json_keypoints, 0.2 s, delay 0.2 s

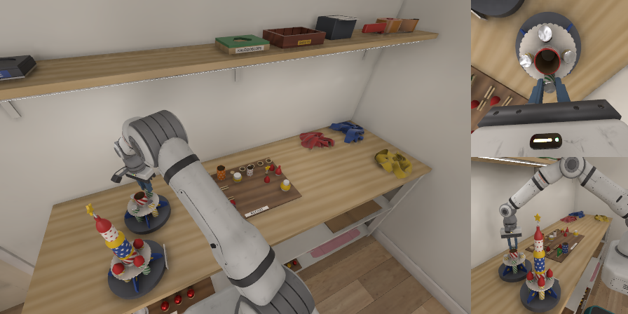R 663 231 921, 0 -1 -100, 72 69 0, 23. Camera 0 115 1586, 68 -31 -66, -42 -91 0
{"arm": {"points": [663.0, 231.9, 1041.3, 647.8, 216.2, 921.4, 678.7, 246.1, 921.2]}}

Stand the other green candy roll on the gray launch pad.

{"arm": {"points": [662.6, 232.5, 1015.3, 649.2, 218.6, 895.3, 676.6, 245.0, 895.2]}}
